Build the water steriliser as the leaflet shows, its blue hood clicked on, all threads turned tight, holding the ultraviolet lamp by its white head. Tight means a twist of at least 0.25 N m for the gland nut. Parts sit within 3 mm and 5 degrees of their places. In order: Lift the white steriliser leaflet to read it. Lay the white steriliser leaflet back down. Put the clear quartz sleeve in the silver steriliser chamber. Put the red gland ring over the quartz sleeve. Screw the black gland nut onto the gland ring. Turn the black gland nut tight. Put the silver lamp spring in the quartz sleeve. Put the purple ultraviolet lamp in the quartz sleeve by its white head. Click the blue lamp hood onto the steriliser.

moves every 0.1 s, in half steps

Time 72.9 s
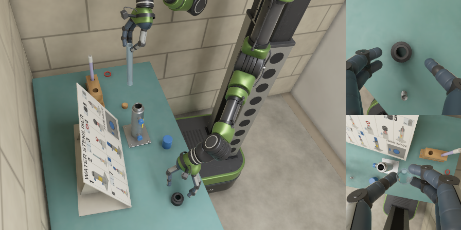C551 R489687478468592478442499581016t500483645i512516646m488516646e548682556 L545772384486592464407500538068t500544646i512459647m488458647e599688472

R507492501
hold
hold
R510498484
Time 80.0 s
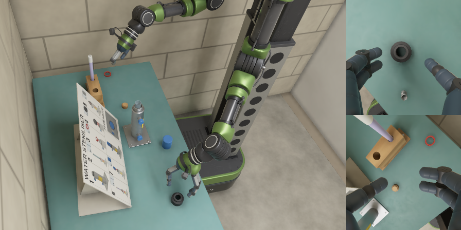C551 R470744520465594502540513591045t500468630i512531632m488530631e571688579 L545772384486592463407500538068t500544646i512459647m488458647e599688472

R456580588489540481500
R457582585489538478500i500500499
R455582582489538477500
R458582578490536476500
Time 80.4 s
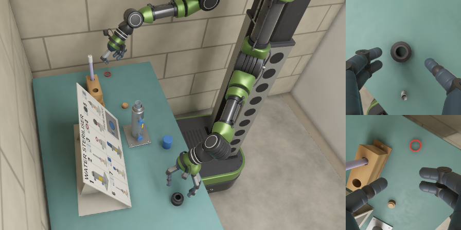C551 R463757533477597502559512580045t500468630i512530631m488530631e565688577 L545772384486592463407500538068t500544646i512459647m488458647e599688472

R459582571492536475500
R464580562494534474500
R472570547494528474500
R483558533496522478500
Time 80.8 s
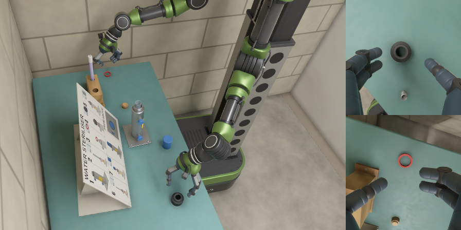C551 R457773544495600500576504565045t500468630i512530630m488530631e553687575 L545772384486592463407500538068t500544646i512459647m488458647e599688472

R491536518499514485500
hold
hold
hold
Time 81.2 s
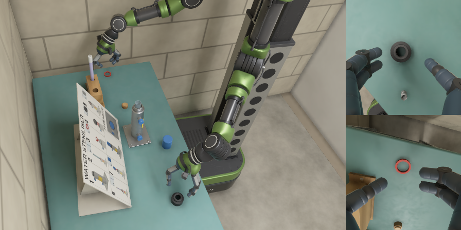C551 R456777546500600500579500561045t500468630i512530630m488530631e547685574 L545772384486592463407500538068t500544646i512459647m488458647e599688472

hold
R505524497t500501500
R506552495
R506566495499498498500
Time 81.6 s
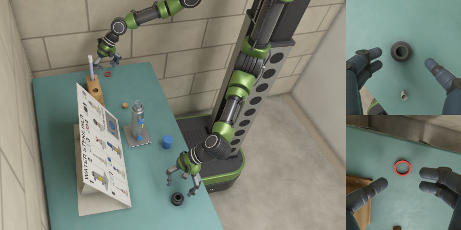C551 R457782545500600500579500561045t500469630i512531630m488530631e545685574 L545772384486592463407500538068t500544646i512459647m488458647e599688472

R503560496
R502546499
R503536501
R503520501
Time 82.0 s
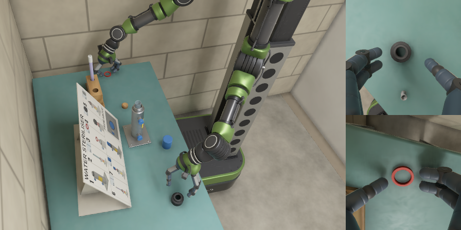C551 R457791544501600500579500562045t500469630i512531630m488530631e537682572 L545772384486592463407500538068t500544646i512459647m488458647e599688472

R501508502
hold
hold
hold
Rt500505500i500496500m500495500
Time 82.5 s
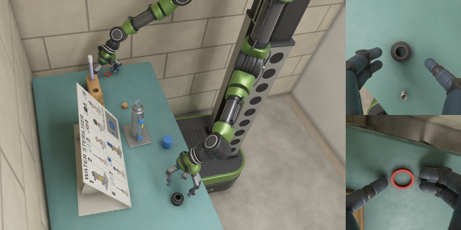C551 R457792545501600500579500562045t500469630i512531630m488530631e536681571 L545772384486592463407500538068t500544646i512459647m488458647e599688472

Ri500495500
Rt500505500i500495500m500495500
Rt500505500i500495500m500495500
Rt500505500i500495500m500495500
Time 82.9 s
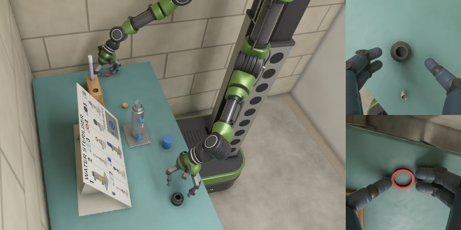C551 R457792544501600500579500562032t500476630i512525630m488524631e536681571 L545772384486592463407500538068t500544646i512459647m488458647e599688472

Rt500505500i500495500m500495500
Rt500505500i500495500m500495500
Rt500505500i500495500m500495500
Rt500502499i500499499m500499499
Rt500503497i500498498m500497498
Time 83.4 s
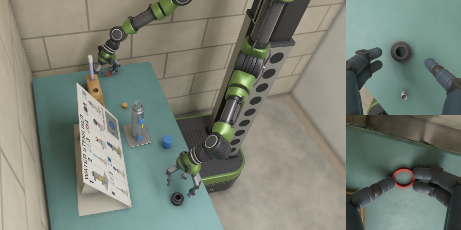C551 R457791544500600500579500562025t500480630i512521631m488521632e536681571 L545772384486592463407500538068t500544646i512459647m488458647e599688472

R503496501
R503484501t500504498i500497499
R504470500499500503500i500497499m500497499
R509458496497492508500t500504499
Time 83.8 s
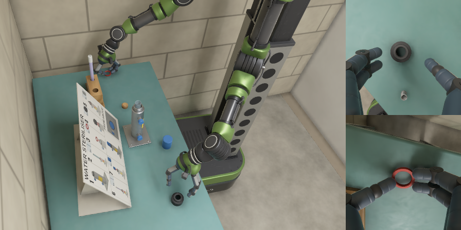C551 R457790544500600500579500562023t500481628i512521630m488520630e538682572 L545772384486592463407500538068t500544646i512459647m488458647e599688472

R519452489495482513500t500505498i500496499m500496499
R529444477494470519500
R540438467492464520500
R544434458494462521500m500496498
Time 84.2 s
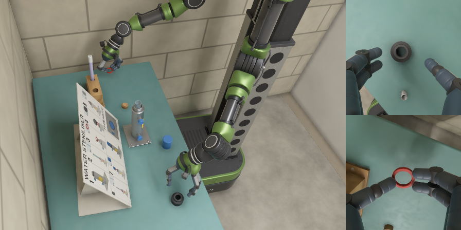C551 R460781541491600496569509572023t500481629i512521630m488520631e551686575 L545772384486592463407500538068t500544646i512459647m488458647e599688472

R548432452496460520500
R551430444498460519500
R552430442497458517500
R553432436499458516500
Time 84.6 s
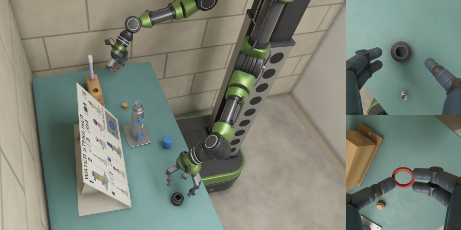C551 R468770532481598492548517586023t500481629i512521630m488520631e564688578 L545772384486592463407500538068t500544646i512459647m488458647e599688472

R554432433501458515500
R554434429504458513500
R554436425506458513500
R555438420507456510500
